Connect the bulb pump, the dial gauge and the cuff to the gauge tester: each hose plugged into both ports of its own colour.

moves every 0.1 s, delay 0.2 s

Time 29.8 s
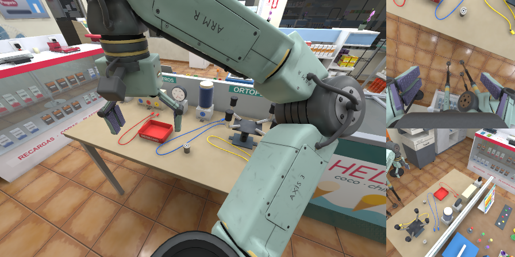C540 R476550309500600500600500497120e554533302

hold
B501501500
B504505500
B508510500
B511514500
B515519500
B519523500
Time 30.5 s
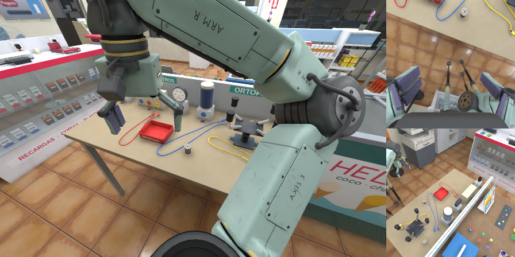C540 R476550309500600500600500497120e554533302

B522528500
B524531500
B527534500
B529536501
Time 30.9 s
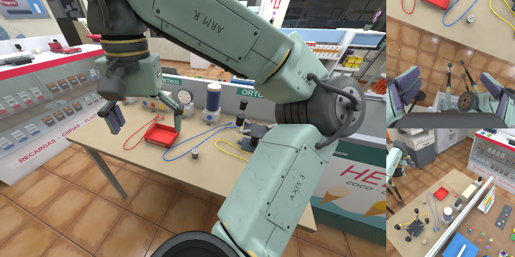C540 R476550309500600500600500496120e552533303

B531539501
B533541500
B535543500
B534543500
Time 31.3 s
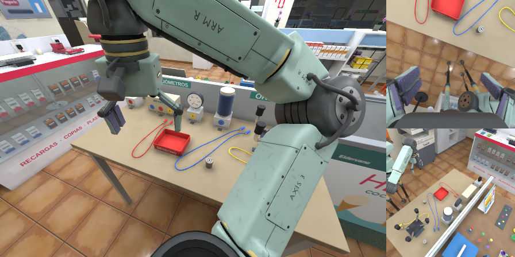C540 R475550309500600500600500496120e552533304

B534543500
B534543500
B534542500
B533542500
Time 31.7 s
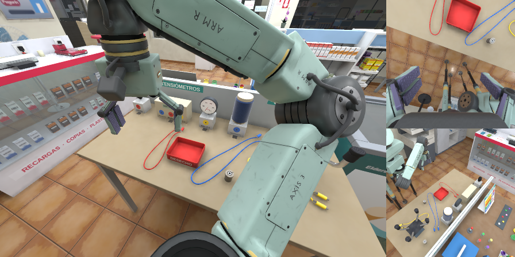C540 R476550309500600500600500496120e554533302

B532540500
B530538501
B528535501
B525531500
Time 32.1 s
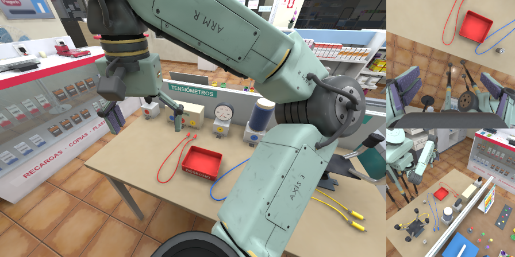C540 R476550309500600500600500496120e554533302

B523528500
B519524500
B516520500
B513516500
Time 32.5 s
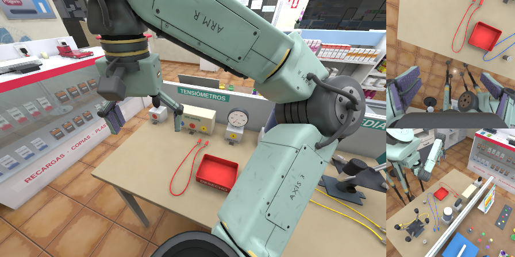C540 R476550309500600500600500496120e554533302

B509511500
B505506500
hold
hold
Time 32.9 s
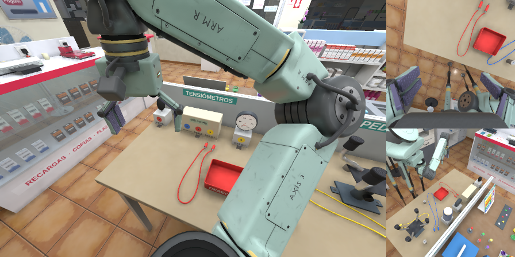C540 R476550309500600500600500496120e554533302

R503505504500501500460
R506512509500502500460
R513521518501503500460
R519527528501505500460e519520496
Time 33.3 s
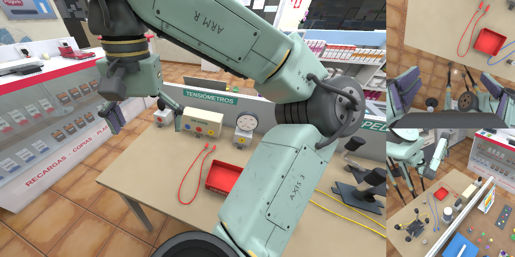C540 R476551310500600500600500496120e555534302

R526530537501507500460e523514485
R530529542502507500460e523511482
R532527544502507500460e520505480
R532526545502507500460e515507486
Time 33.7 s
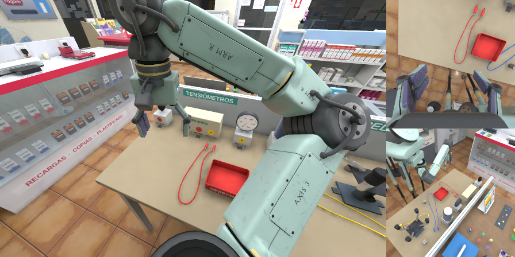C540 R484562321500600501599500489093e562541300

R532527546503507499460e512514494
R531530545503507499461e510520500
R528534542502507500500e508513497
R527539539502508500500e507505493
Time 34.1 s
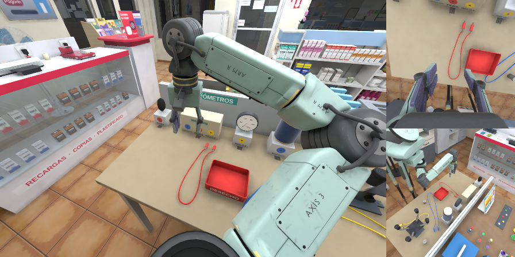C540 R497574340501600503598500478056e569546295

R525543535503508499500e507509496
R521546530503507499500e507518501
R517547524502505499500
R513545519502504500500
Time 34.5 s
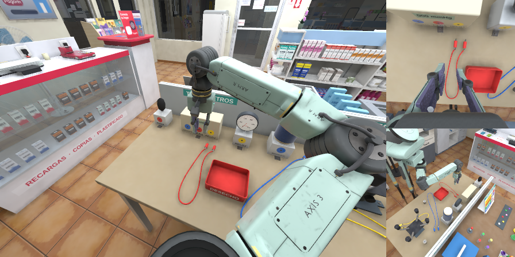C540 R510593358502600505594500466026e573553294

R508536513
R505527508
R502516504
R500508502
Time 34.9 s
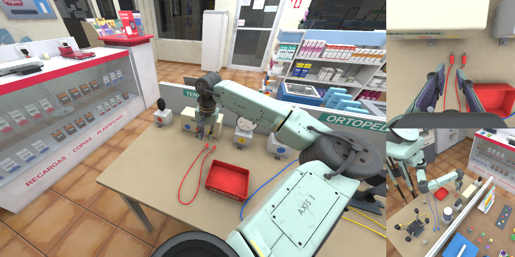C540 R515609365502600506592500462026e574560295

hold
R500501500
hold
hold
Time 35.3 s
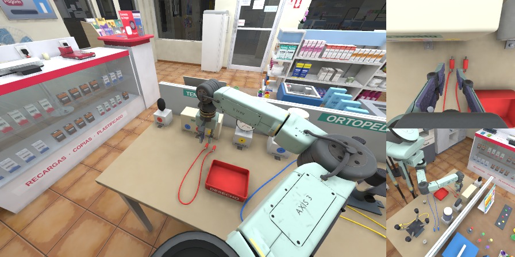C540 R516614366502600507592501462026e575562295

hold
R500504499
R501510499499500500500
R502517498499501500500
R501521497499501500500
R501520498
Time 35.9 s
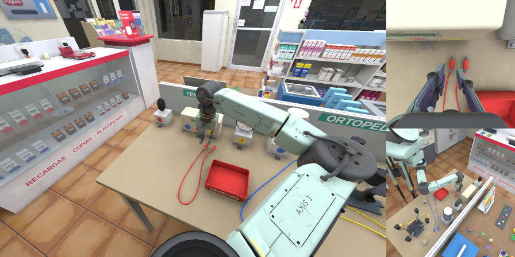C540 R516616366502600506592500462026e575563295

R501516500
R500509500
R500505500500501500474
hold
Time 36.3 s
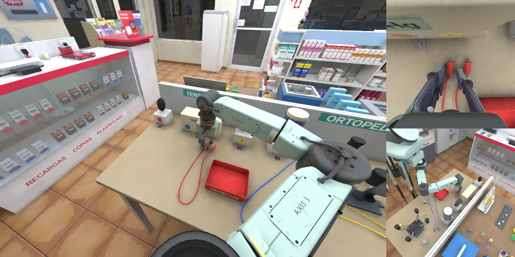C540 R516624365502600505592500461026e576567295

R500500499500500500500
hold
hold
R500498500
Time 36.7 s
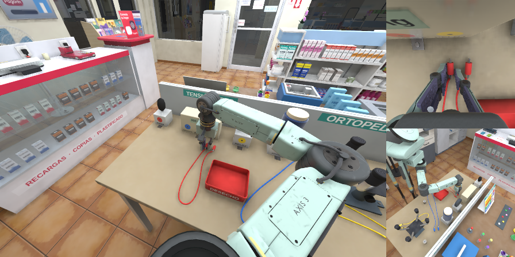C540 R516625365502600505592500461014e576568295

R500496500
R499492500
R499488500
R500488499
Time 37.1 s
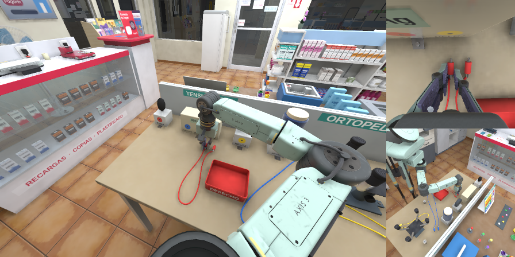C540 R516624365502600505592500461012e576567295

R500490499
R500494500
hold
hold
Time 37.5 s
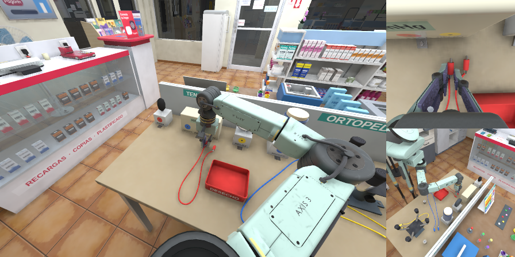C540 R516620364502600505592500461012e576565295

hold
hold
R495497503
R487494507
R475489513
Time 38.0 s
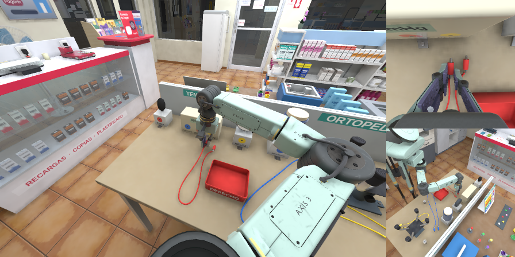C540 R516619365502600505592500461012e575565295

R464484518
R454481519
R448481519
R445484518
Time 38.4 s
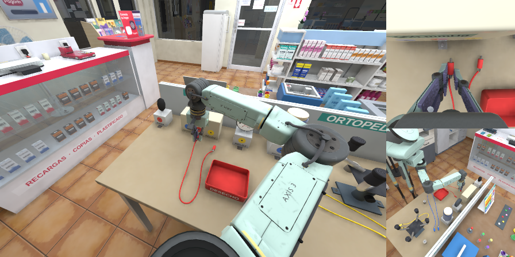C540 R504614371502600505592500461012e569562303

R444489518501499500500
R443495520
R446501521501499500500
R447507526502498500500
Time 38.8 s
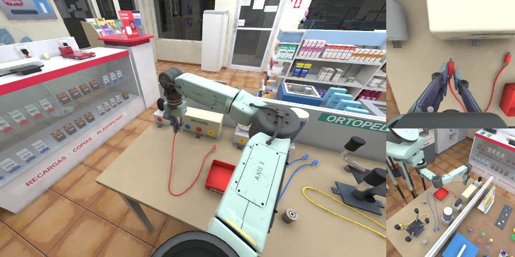C540 R480607379503600505592499461012e551557318

R451513529502498500500
R458517530
R465518530501499501500
R475515525502498501500
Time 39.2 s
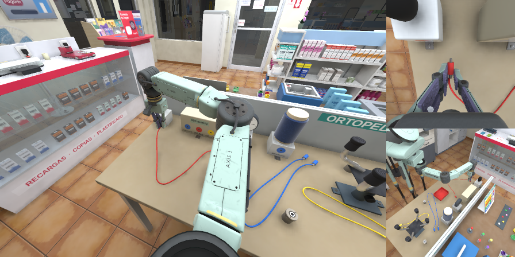C540 R456612392503600506593499463012e523560332

R484512519
R492507512
R496504507
hold
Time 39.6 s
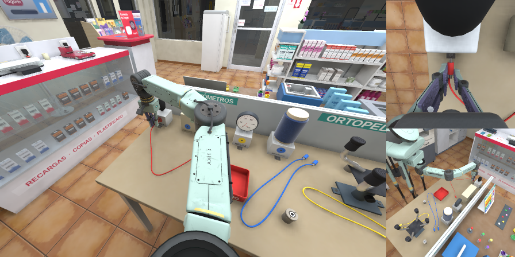C540 R448617400503600507594500465012e513563334

hold
hold
hold
hold
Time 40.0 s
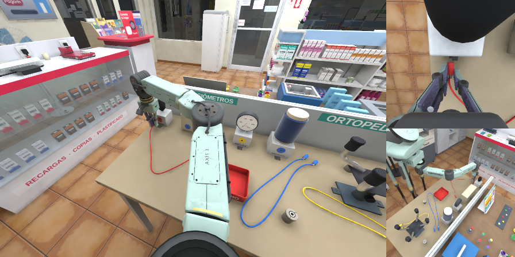C540 R447617401502600507594500465012e511564335

R504498500
R507496501
R506496501499501500500
R503498502
R502499504500500499500
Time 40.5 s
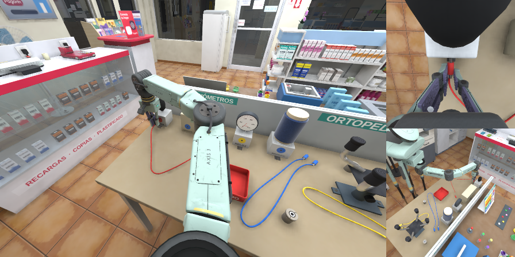C540 R449616401502600507594500465012e512563334

R503500507
R504500510501500499500
R506500513502500499500
R507501515503500499500
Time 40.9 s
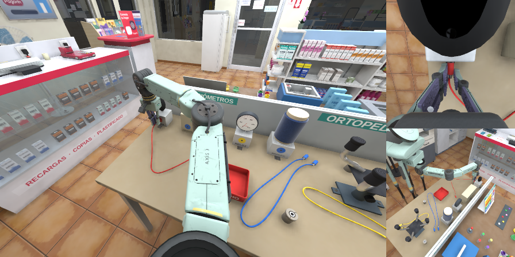C540 R450616403503600506593499464012e510563335

R507501516504501499500
R507501515
hold
R505501509503500500500
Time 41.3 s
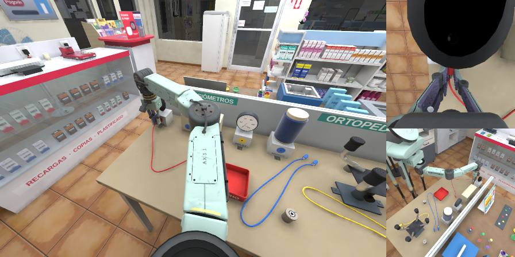C540 R450616405504600506593498464012e509564335

R503501504
R502501502502500500500
R502500500500500500500
R502500499500501500500
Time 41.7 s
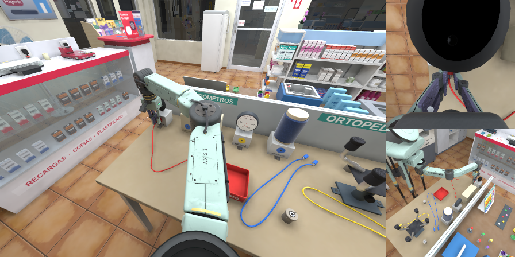C540 R450616404503600507594499465012e510563335

R502500499500501500500
hold
hold
R502500499500501500514
hold
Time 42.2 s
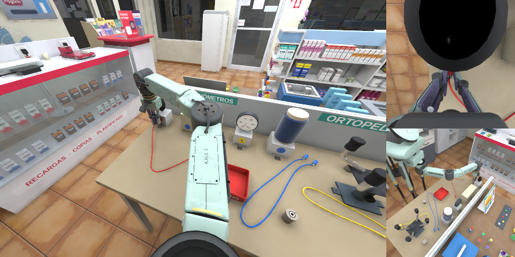C540 R450616404503600507594500465012e511563335

R501500500
hold
hold
hold
